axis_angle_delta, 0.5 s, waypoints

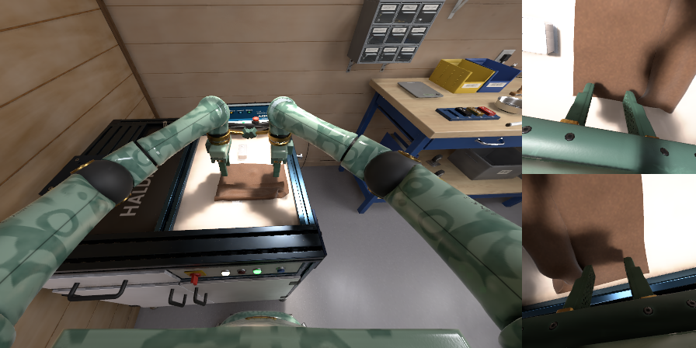R 561 -53 935, -4 1 -100, 100 -3 -4, 42. L 565 126 936, -4 0 -100, -100 3 4, 42. Base. Head 0 49. Camera 139 0 1387, 66 0 -75, 0 -100 0

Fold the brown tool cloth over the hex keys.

right position: 3.4 0.0 -0.7; rotation: -0.72 -0.69 -0.06 0.6; gripper: 4.6
left position: 3.1 -0.4 -0.7; rotation: 0.24 -0.73 0.64 0.2; gripper: 4.6
base: 0.0 0.0 0.0
head: 0.1 0.0
